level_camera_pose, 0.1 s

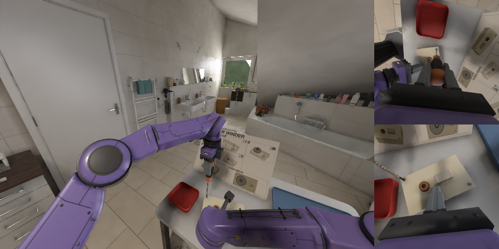R 141 534 328, 35 73 58, 85 0 -52, 0. L 96 379 424, 0 100 0, 56 0 83, 29. Base. Camera 590, 0 38 93, 100 0 0
R535633332535573558585500448000 L524595356500600500556500583029 B500500500

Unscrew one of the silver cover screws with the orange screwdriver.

R536636332535574557585500448000 L524595356500600500596500527000
